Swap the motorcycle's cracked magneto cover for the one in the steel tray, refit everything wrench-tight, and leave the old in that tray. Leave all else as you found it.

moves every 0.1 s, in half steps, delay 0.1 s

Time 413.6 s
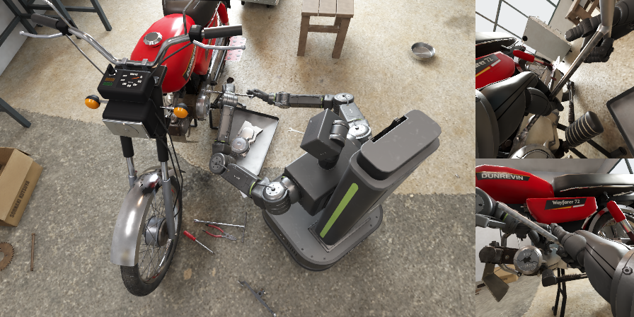C562 R490808495410524465458437565000t554580567i519542560m504542559r490539557l476538551e607799474 L468803502476590535484532407000t510456600i517472598m505461551r492464547l481465543e463790394

Ri500500496m500500496r500500497
Rm500500496r500500497
Ri500500496m500501496r500500497l500500498
Rm500501496r500501497 Lt515462465i506524477
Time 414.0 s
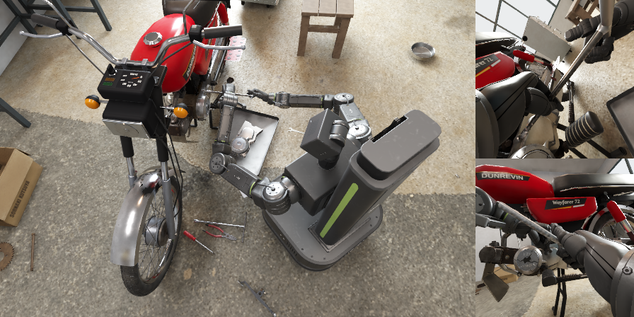C562 R490808495410524465458437565000t554581567i519541558m504542555r490540553l476538549e607799474 L468803502476590535484532407000t510456600i517473598m505461551r492464547l481465543e463790394

Ri501500496m500501496r500501497
Rm500501496r500501497l500500498
Ri500500496m500501496r500501497
Ri500500496m500501496r500501497
R510498498i500500496m500501496r500501497l500500499 L507498498
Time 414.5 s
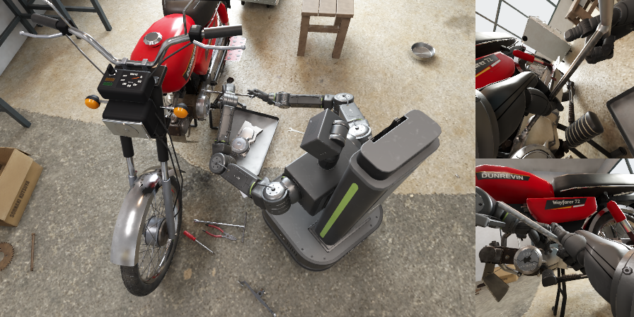C562 R489808495410524465458437565000t554581566i519540556m504541553r490539550l476538546e607799474 L468803502476590535484532407000t510456600i517472598m505461551r492464547l481465543e463790394

R520498496i500500496m500501496l500500499 L518498495
R525498495i500500496r499501497 L524498494
Ri500500496m500501496l500500499
R510498498r500501497
